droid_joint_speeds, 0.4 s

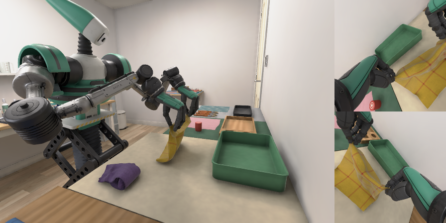R joints 63 37 -56 113 44 -81 40, 517 -56 153, 0 0 -100, 93 37 0, 0, tips 15 35 124, 21 48 125, 4 48 125, -13 47 122, -28 48 109. L joints 41 30 -27 118 29 -95 31, 519 140 156, 0 -2 -100, -99 13 0, 0, tips 14 -38 124, 22 -49 125, 5 -49 125, -12 -47 122, -27 -49 109. Torso joints 236. Base. Camera 736 -624 352, -39 89 -22, 92 39 -4

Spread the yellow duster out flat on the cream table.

[0.19, -0.08, 0.13, 0.46, 0.29, -0.65, 0.34, 1.00, 0.000, 0.000, 0.000, 0.000, 0.000, 0.000, 0.000, 0.000, 0.000, 0.000, 0.000, 0.000, 0.000, 0.000, 0.000, 0.19, 0.37, 0.13, 0.53, 0.60, -0.55, 0.43, 1.00, 0.000, 0.000, 0.000, 0.000, 0.000, 0.000, 0.000, 0.000, 0.000, 0.000, 0.000, 0.000, 0.000, 0.000, 0.000, -0.002, 0.000, 0.000, 0.000]
